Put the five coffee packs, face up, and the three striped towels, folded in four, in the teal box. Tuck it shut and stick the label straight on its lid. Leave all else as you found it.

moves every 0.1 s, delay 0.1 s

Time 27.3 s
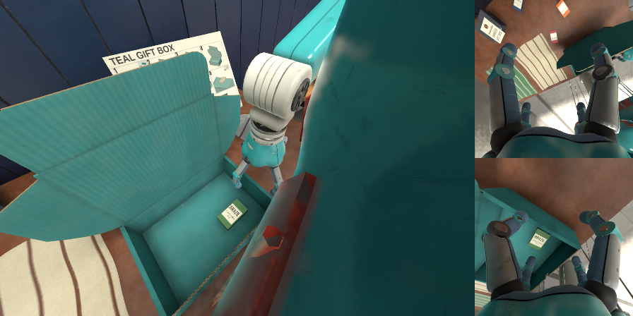C552 R517583302500600500548500412100t500443623i556500623m500556623r444500623e567500351 L416484286499600500554500584126t500573623i573500623m500427623r427500623e413443215 E442552

R535500528500513500500
R536501527500513500500
R536502527500513500500
R536503527500512500500
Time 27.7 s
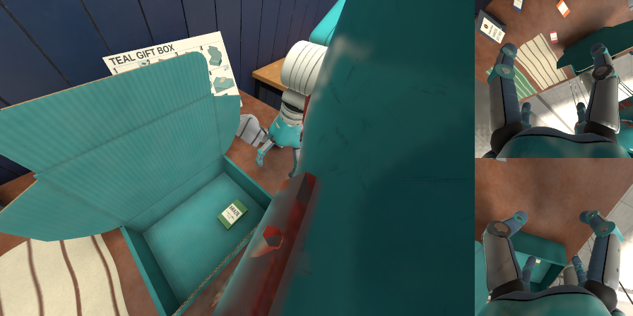C552 R533584315500600500529500404100t500443623i556500623m500556623r444500623e580485352 L416484286499600500554500584126t500573623i573500623m500427623r427500623e413443215 E442552

R536503527500512500500
R536504527500512500500
R536506526500511500500
R537510525500510500500
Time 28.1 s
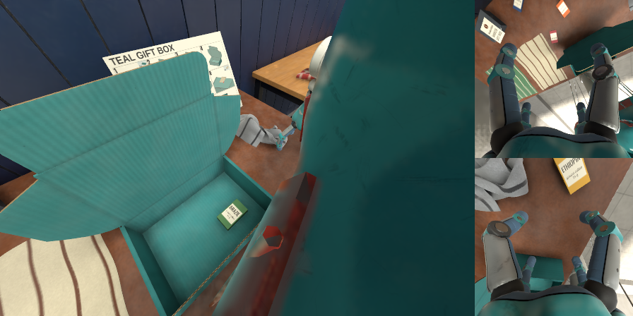C552 R549586327500600500512500401100t500443623i556500623m500556623r444500623e587473350 L416484286499600500554500584126t500573623i573500623m500427623r427500623e413443215 E442552

R536513524500510500500
R533519522500509500500
R528524518500508500500
R517528510
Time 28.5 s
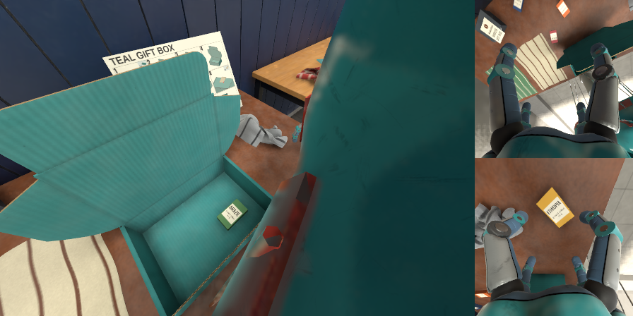C552 R565594337500600499497499400100t500443623i556500623m500556623r444500623e590473349 L416484286499600501554500584126t500573623i573500623m500427623r427500623e413443215 E442552

R506529503
R500524500
R499516500
R500508500
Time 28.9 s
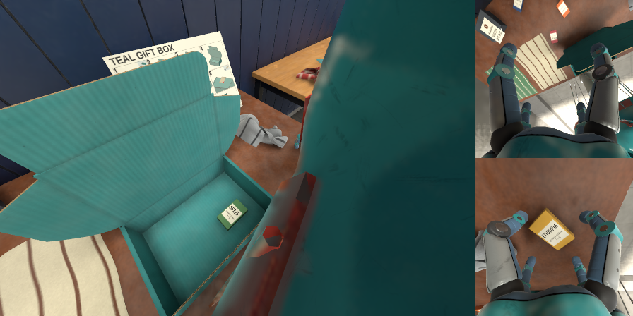C552 R567606339500600499495499400100t500443623i556500623m500556623r444500623e589483348 L416484286499600501554500584126t500573623i573500623m500427623r427500623e413443215 E442552

hold
hold
hold
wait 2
R501501499
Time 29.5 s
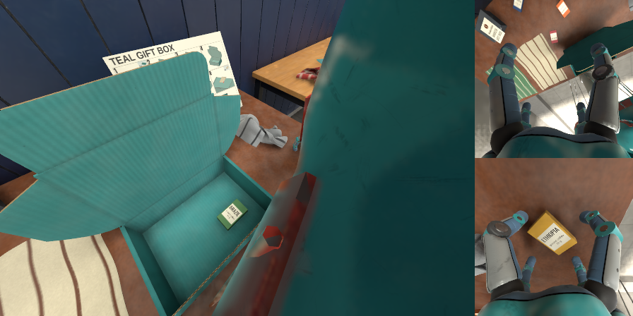C552 R567607339500600499495499400100t500443623i556500623m500556623r444500623e589484347 L416484286499600501554500584126t500573623i573500623m500427623r427500623e413443215 E442552

R501503499
R500504500
R500504500
R501503500
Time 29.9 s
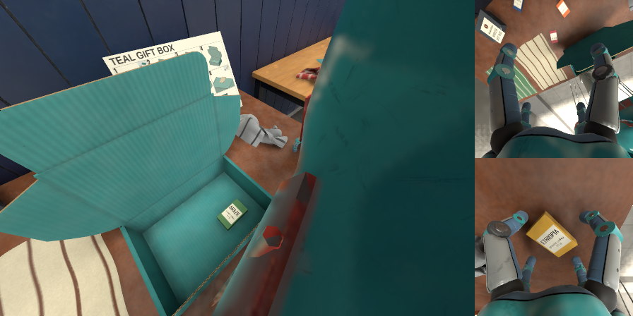C552 R568609339500600499495499400100t500443623i556500623m500556623r444500623e589486347 L416484286499600501554500584126t500573623i573500623m500427623r427500623e413443215 E442552

R501503499
R501504499
R501504500
R501503500
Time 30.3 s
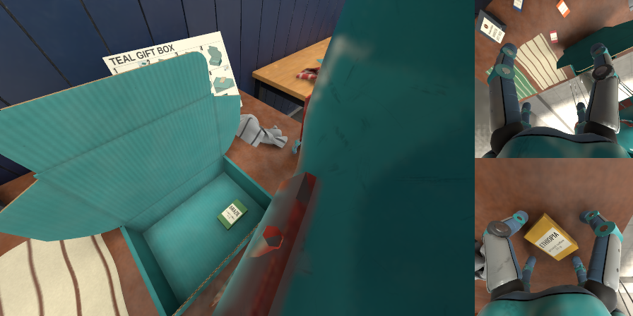C552 R568611339500600499495499400100t500443623i556500623m500556623r444500623e588488347 L416484286499600501554500584126t500573623i573500623m500427623r427500623e413443215 E442552

R500503499
R500504499
R500499500
hold
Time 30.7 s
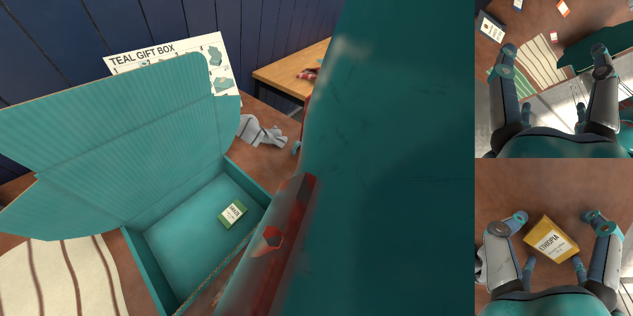C552 R568612338501600499495499400100t500443623i557500623m500556623r444500623e588489347 L416484286499600501554500584126t500573623i573500623m500427623r427500623e413443215 E442552

hold
hold
hold
hold
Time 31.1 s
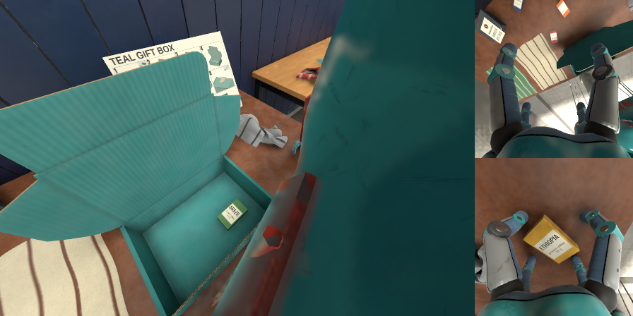C552 R568612338500600499495499400100t500443623i557500623m500556623r444500623e588489347 L416484286499600500554500584126t500573623i573500623m500427623r427500623e413443215 E442552

Rt500504500i498500500m500498500r502500500
Rt500508500i495500500m500494500r506500500
Rt500507500
Rt500503500i495500500m500494500r506500500
Ri495500500m500494500r506500500
Ri495500500m500494500r505500500
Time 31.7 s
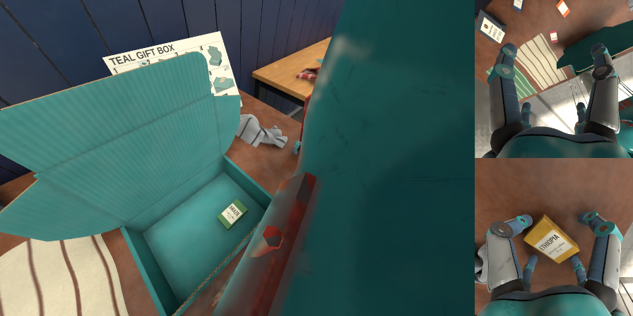C552 R568612338500600499495499400086t500450623i553500623m500550623r450500623e588488347 L416484286499600501554500584126t500573623i573500623m500427623r427500623e413443215 E442552

Rt500501500i494500500m500495500r505500500
Rt500503500i494500500m500495500r505500500
Ri494500500m500495500r505500500
Rt500504500i495500500m500495500r505500500
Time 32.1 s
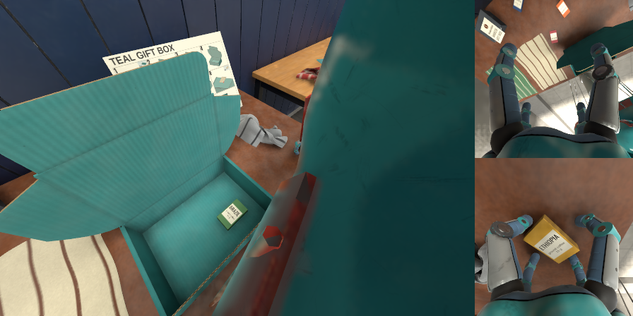C552 R568612338500600499495499400077t500452623i546500623m500543623r457500623e588488347 L416484286499600501554500584126t500573623i573500623m500427623r427500623e413443215 E442552

Rt500505500i495500500m500495500r505500500
Rt500505500i495500500m500495500r505500500
Rt500499500i495500500m500500501r505500500
Rt500499500i495500500r505500500
Ri495500500r505500500
Ri495500500r505500500
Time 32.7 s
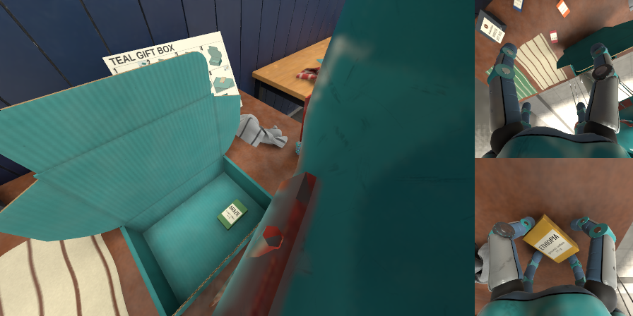C552 R568612338500600499495499400074t500454623i539500623m500541624r464500623e588488347 L416484286499600501554500584126t500573623i573500623m500427623r427500623e413443215 E442552

Ri495500500m500500499r505500500
Ri495500500r505500500
Ri496500500r505500500
Ri496500500r505500500
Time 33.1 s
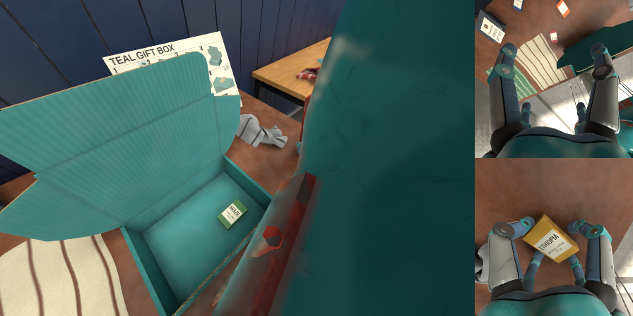C552 R568612339500600499495499400074t500454623i534500623m500541623r470500623e588488347 L416484286499600501554500584126t500573623i573500623m500427623r427500623e413443215 E442552

Ri496500500r505500500
Ri496500500r505500500
Ri496500500r505500500
Ri496500500r501500500
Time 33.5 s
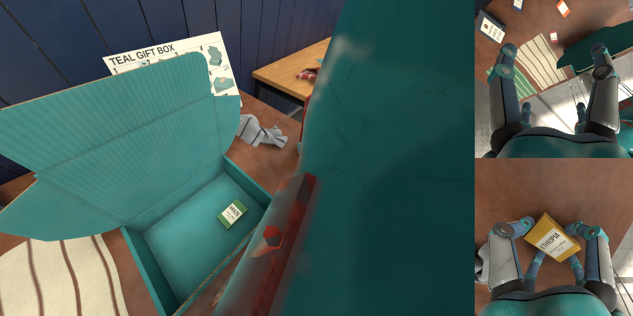C552 R568612338500600499495499400074t500454623i530500623m500541623r474500624e588488347 L416484286499600501554500584126t500573623i573500623m500427623r427500623e413443215 E442552

R501499499t500503500m500496500r504500499
Rt500507499i492500497m500491499r509500496
Rt500511499i487500496m500486498r514500494
Rm500486498
Ri487500496r513500495
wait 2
R500491501
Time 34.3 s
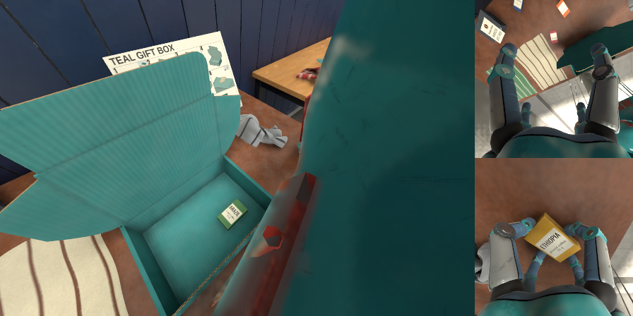C552 R568612338500600499495499400070t500456623i529500623m500539623r475500623e588488347 L416484286499600500554500584126t500573623i573500623m500427623r427500623e413443215 E442552

R500482501501500500500
R500474501
R498469500
R490466495500503500500
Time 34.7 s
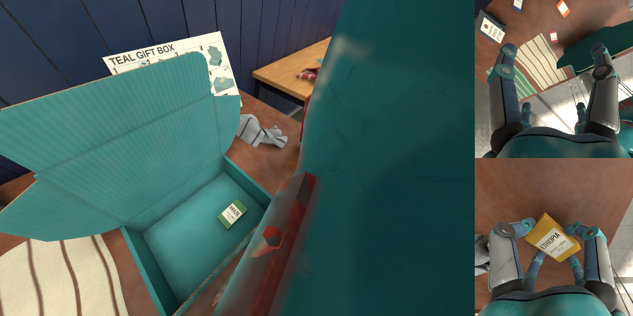C552 R568603339500600500495500400070t500456623i529500623m500539623r475500623e590479348 L416484286499600500554500584126t500573623i573500623m500427623r427500623e413443215 E442552

R481466489500506500500
R475469484500509500500
R471474481500510500500
R468480480499510501500
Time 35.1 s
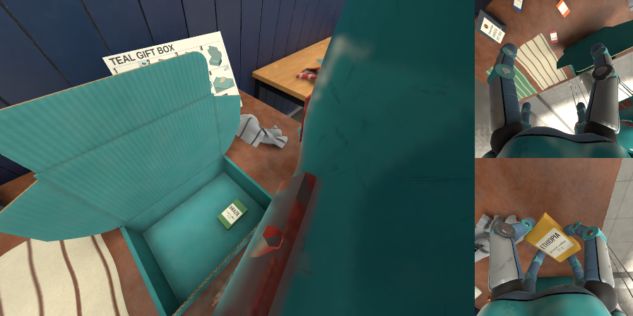C552 R558590334500600501485501401070t500456623i529500623m500539623r475500623e589472349 L416484286499600500554500584126t500573623i573500623m500427623r427500623e413443215 E442552

R466484479499511501500
R465488478500511500500
R463492478500511500500
R463494479500511500500
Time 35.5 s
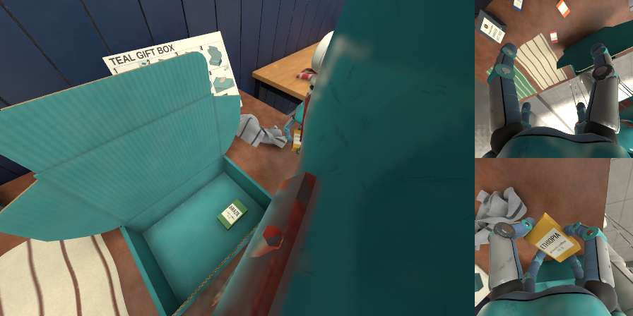C552 R543584325500600500468500405070t500456623i529500623m500539623r475500623e586479350 L416484286499600500554500584126t500573623i573500623m500427623r427500623e413443215 E442552

R462495480500511500500
R462496480500510500500
R462497479500510500500
R462497479500510500500
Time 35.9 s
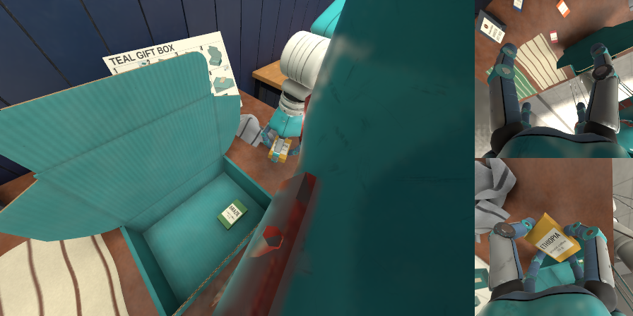C552 R525582316500600501453500412070t500456623i529500623m500539623r475500623e577495350 L416484286499600500554500584126t500573623i573500623m500427623r427500623e413443215 E442552

R462497480500510500500
R463498479500510500500
R463500478500510501500
R462502478500509501500
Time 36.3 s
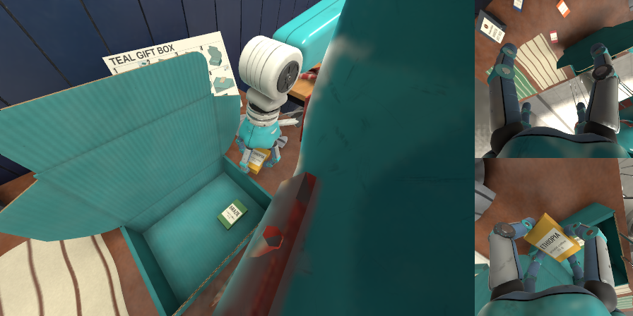C552 R508582307500600500440500420070t500456623i529500623m500539623r475500623e564510347 L416484286499600500554500584126t500573623i573500623m500427623r427500623e413443215 E442552

R464504479500508500500
R468505481500507500500
R474505484500506500500
R481504488500505500500
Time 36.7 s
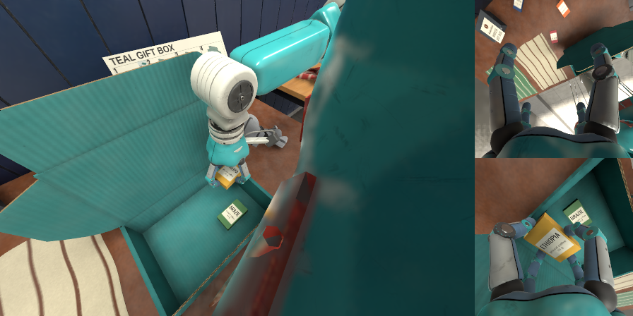C552 R493584298500600500430500428070t500456623i529500623m500539623r475500623e550521340 L416484286499600500554500584126t500573623i573500623m500427623r427500623e413443215 E442552

R487502491500504501500
R493500495m501487497r512500496
R498499498
hold
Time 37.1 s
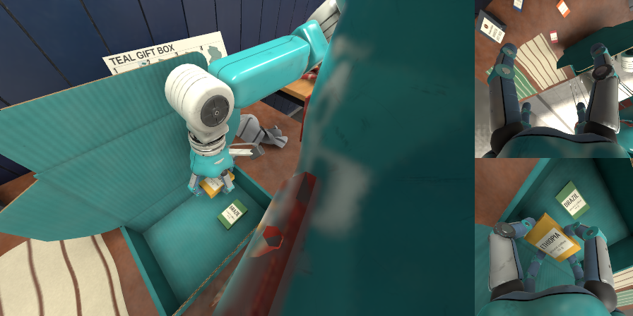C552 R488585295500600500427500431070t500456623i529500623m500539623r475500623e546523338 L416484286499600501554500584126t500573623i573500623m500427623r427500623e413443215 E442552

hold
R500504500
R498511500
R497517500
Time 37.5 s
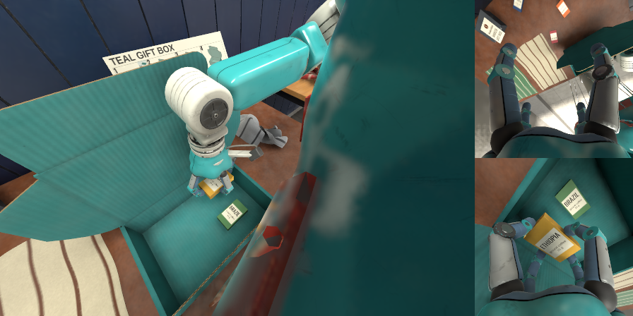C552 R487588295499600500427500431070t500456623i529500623m500539623r475500623e546524337 L416484286499600501554500584126t500573623i573500623m500427623r427500623e413443215 E442552

R497521500
R499526500
R500529500
R500527500
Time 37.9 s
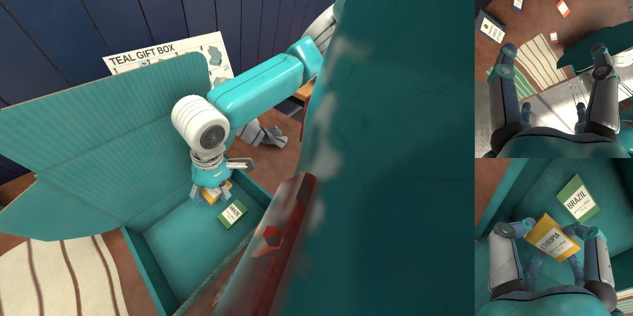C552 R486600295500600500427500431070t500456623i529500623m500539623r475500623e545527334 L416484286499600500554500584126t500573623i573500623m500427623r427500623e413443215 E442552

R500522499
R500516500
R501511500
R501505500
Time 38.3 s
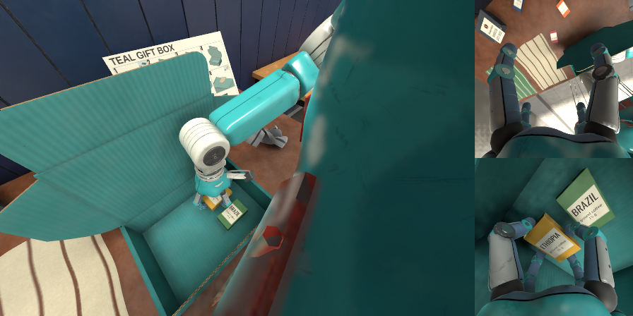C552 R486608295500600500427500431070t500456623i529500623m500539623r475500623e545530331 L416484286499600500554500584126t500573623i573500623m500427623r427500623e413443215 E442552

hold
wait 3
R501500500
R501502500
R500504499
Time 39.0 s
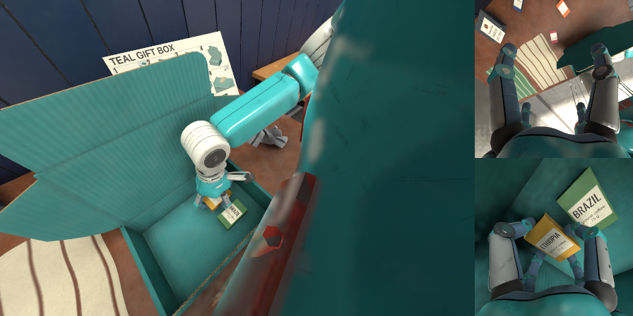C552 R487609295499600500427500431070t500456623i529500623m500539623r475500623e545530331 L416484286499600500554500584126t500573623i573500623m500427623r427500623e413443215 E442552

R500504499
R500504499
R501504500
R501499500
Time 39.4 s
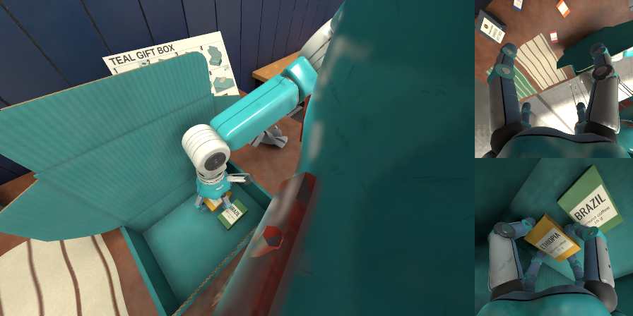C552 R486611295500600500427500431070t500456623i529500623m500539623r475500623e545530330 L416484286499600501554500584126t500573623i573500623m500427623r427500623e413443215 E442552

R501498500
hold
hold
hold
hold
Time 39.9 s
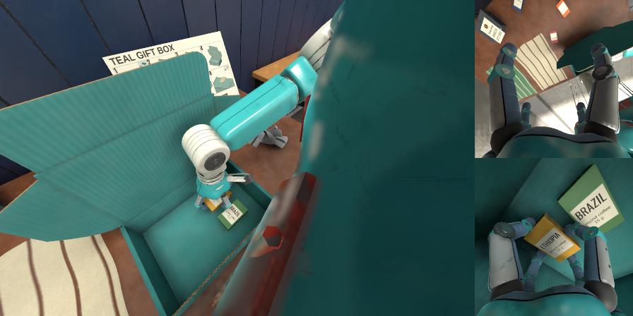C552 R486611295500600500427500431070t500456623i529500623m500539623r475500623e545530330 L416484286499600500554500584126t500573623i573500623m500427623r427500623e413443215 E442552

Rt500499500i496500499m500496500r504500499
Rt500491500i503500500m500505500r498500499
Rt500491499
Rt500492499i503500499m500505500r498500499
Rt500499500i503500499m500502500r497500500
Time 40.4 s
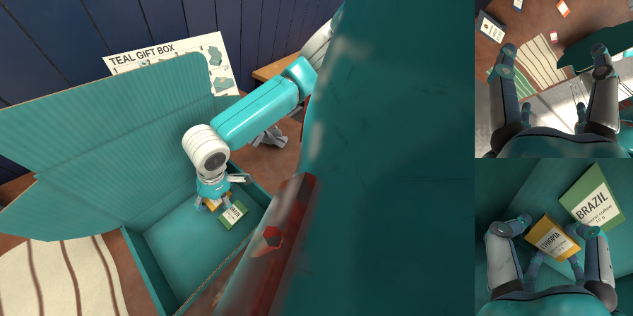C552 R486611295500600500427500431083t500447623i532500623m500543623r473500622e545530330 L416484286499600500554500584126t500573623i573500623m500427623r427500623e413443215 E442552

Rt500503501i502500500m500499500r497500501
Rt500504501i500500501
Rt500503500
Ri498500501
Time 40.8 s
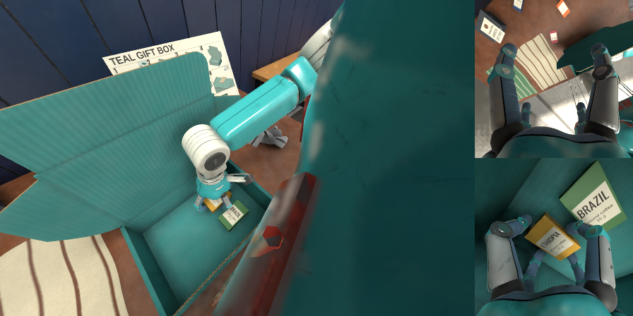C552 R486611295500600500427500431079t500451623i532500623m500543623r470500623e545530330 L416484286499600500554500584126t500573623i573500623m500427623r427500623e413443215 E442552

Ri499500500
hold
Ri501500500
R501498499
R501491499
R502483499500500499500
R502474498
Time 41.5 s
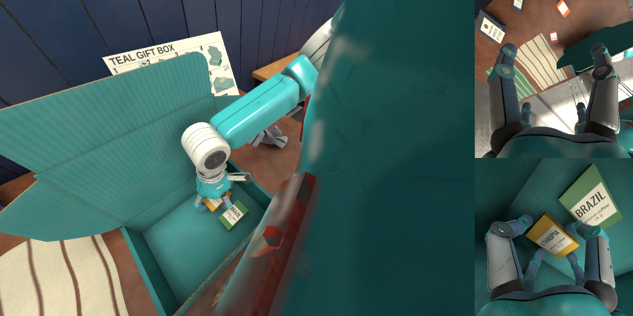C552 R487607295500600500427500431079t500451623i532500623m500543623r470500623e545529331 L416484286499600500554500584126t500573623i573500623m500427623r427500623e413443215 E442552

R503467497
R505461496
R508457497
R514460500500499500500
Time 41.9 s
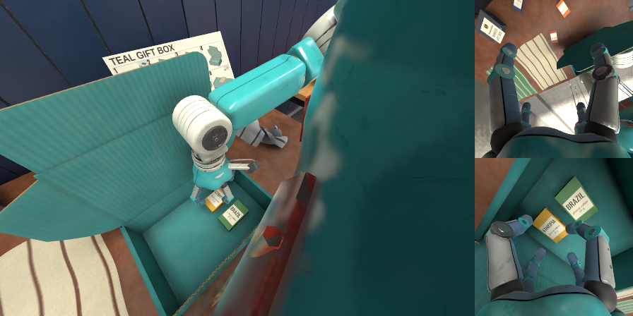C552 R488591294500600500427500431079t500451623i533500623m500543623r470500623e547525336 L416484286499600500554500584126t500573623i573500623m500427623r427500623e413443215 E442552

R523466505500498499500
R531475513500497499500
R536483520500496500500
R537487523499495500500
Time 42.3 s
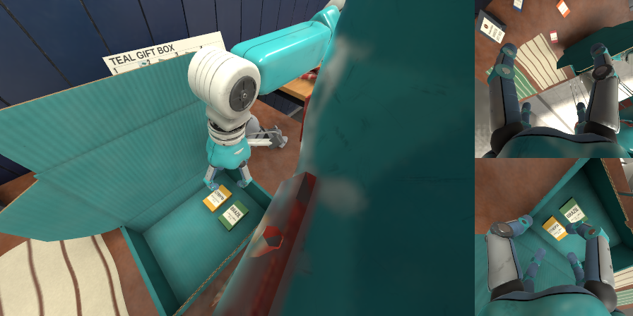C552 R501579299500600500430501428079t500451623i533500623m500543623r470500623e558516343 L416484286499600500554500584126t500573623i573500623m500427623r427500623e413443215 E442552

R535488525499495500500
R534489528500495500500
R533490529500496500500
R532490530500496500500
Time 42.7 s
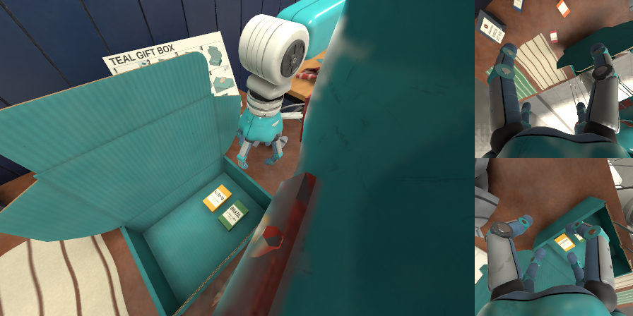C552 R516575312500600500436500423079t500451623i533500623m500543623r470500623e574499350 L416484286499600500554500584126t500573623i573500623m500427623r427500623e413443215 E442552

R532490530500495500500
R531490531500496500500
R531491531500496500500
R531493532500496500500
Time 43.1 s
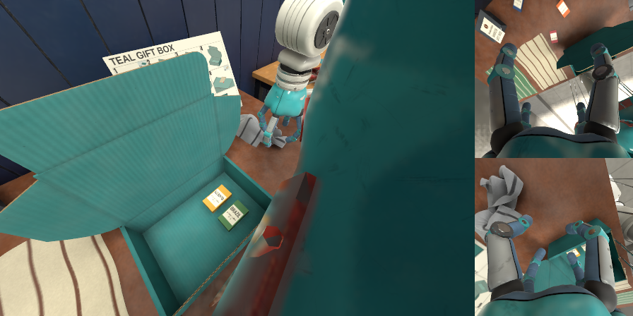C552 R530571326500600500441500419079t500451623i533500623m500543623r470500623e584476352 L416484286499600500554500584126t500573623i573500623m500427623r427500623e413443215 E442552

R530494533500496500500
R526495529500496500500
R521496525501497500500
R516497519501498500500
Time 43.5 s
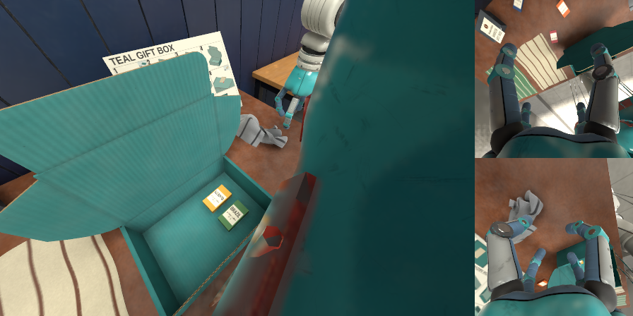C552 R541569339500600500446500416079t500451623i533500623m500543623r470500623e587460350 L416484286499600500554500584126t500573623i573500623m500427623r427500623e413443215 E442552

R512498513500498500500
R506499507
R502499502
hold
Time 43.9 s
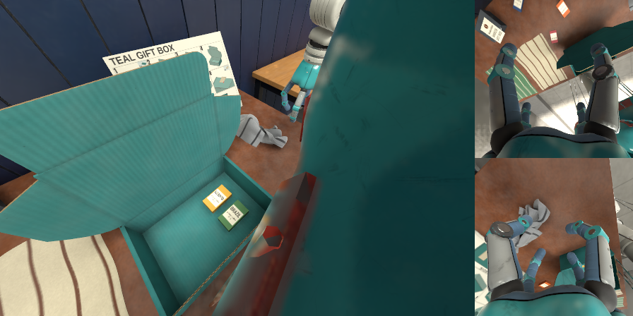C552 R544569342500600500448500415079t500451623i533500623m500543623r470500623e587457349 L416484286499600500554500584126t500573623i573500623m500427623r427500623e413443215 E442552

hold
R500497501 L496501494t500492500i491500500m500509500r509500500
R500495502 L490505488t500488500i488500500m500512500r512500500
R499492503 L484509482t500489500i489500500m500511500r511500500
R499490503 L480512477t500491500i496500500m500504500r504500500
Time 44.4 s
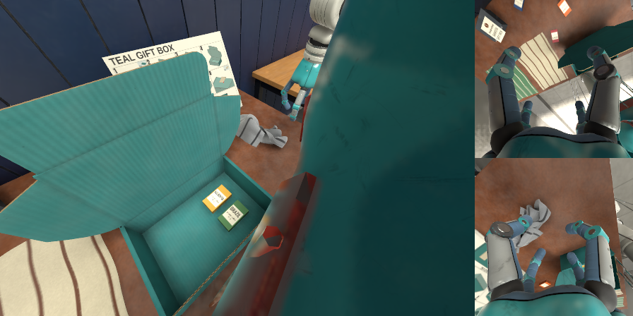C552 R544568343500600500448500415079t500451623i533500623m500543623r470500623e587455349 L412485283499600501554500584113t500563623i563500624m500437624r437500624e409444210 E442552

R499489505 L477515473t500497501i491500501m500509501r509500501
R499488506 L476519470t500504500i498500500m500502500r502500500
R499487506 L476522469t500501499i498500499m500502499r502500499
R499486506 L478524470t500498499i500500499m500500499r500500499
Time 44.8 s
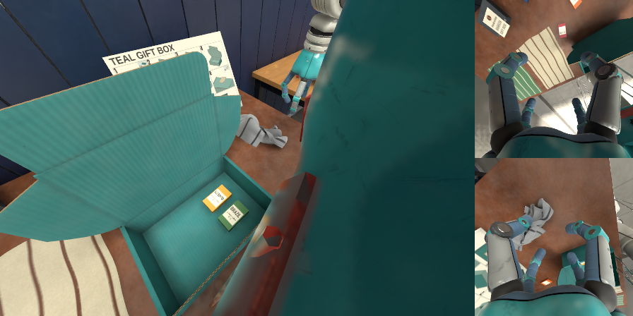C552 R544563346500600500448500415079t500451623i533500623m500543623r470500623e586450348 L402494271499600501554500584104t500561624i557500624m500443624r443500624e400449197 E442552

R499486506 L480526470499500499500t500496500i495500500m500505500r505500500
R499487507 L482528471t500485500i478500499m500522499r522500499
R499487507 L486532473t500499500i501500500m500499500r499500500
R499486507 L489534475
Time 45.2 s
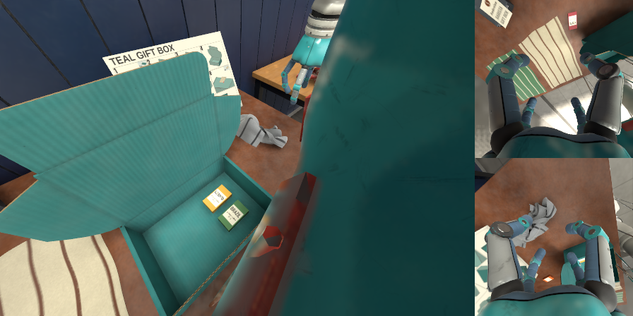C552 R543558349500600500448500415079t500451623i533500623m500543623r470500623e586444347 L393506258500600500554500584083t500551624i546500623m500454623r454500623e395456184 E442552

R499486507 L492536476
R499487506 L494537477500501500500
R499488506 L496538477500502500500
R499488506 L498538478500502500500
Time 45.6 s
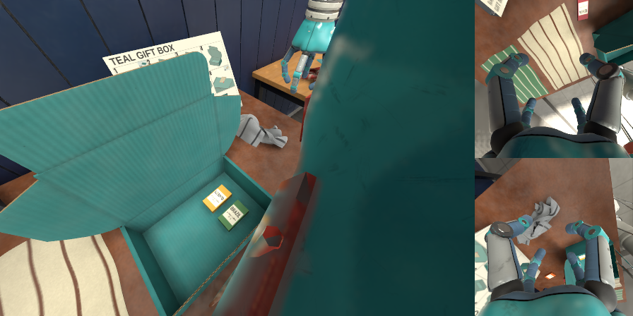C552 R542552352500600500448500415079t500451623i533500623m500543623r470500623e585439345 L389523248500600500555500584099t500557623i556500623m500444623r444500623e393465174 E442552

R500488506 L500539479500502500500
R500489505 L502539480500502500500
R499490505 L505540481500503500500
R499490505 L506539482501503500500
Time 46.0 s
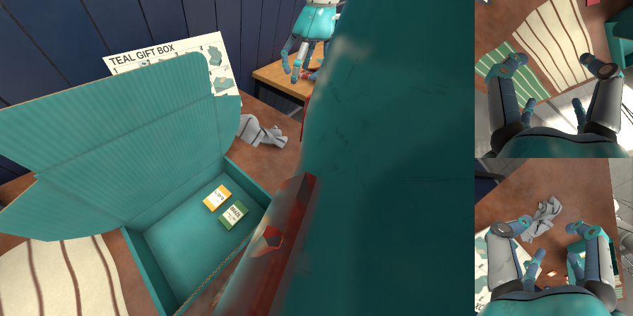C552 R542548354500600500448500415079t500451623i533500623m500543623r470500623e585436343 L389541239500600500558500582100t500557623i556500623m500444623r444500623e393473167 E442552

R500492504 L507535485500502501500
R500493503 L507529488500502501500
R500494502 L506522493
R500496501 L505515495500501500500
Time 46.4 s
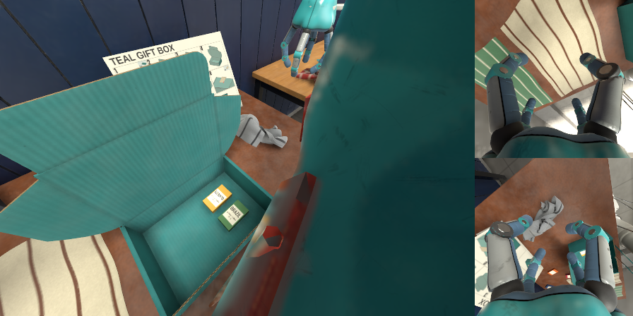C552 R541545356500600500448500415079t500451623i533500623m500543623r470500623e585434342 L392556233500600500561500580100t500557623i557500623m500444623r443500623e394480164 E442552

L503507497
hold
hold
hold
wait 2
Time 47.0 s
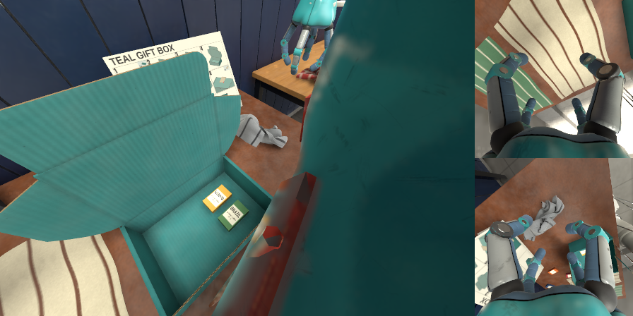C552 R541544356500600500448500415079t500451623i533500623m500543623r470500623e585434342 L393559232500600500561500579100t500557623i557500623m500444623r443500623e394481163 E442552

hold
L501497499
R501498500
L500498500
hold
R500500500 L501500500
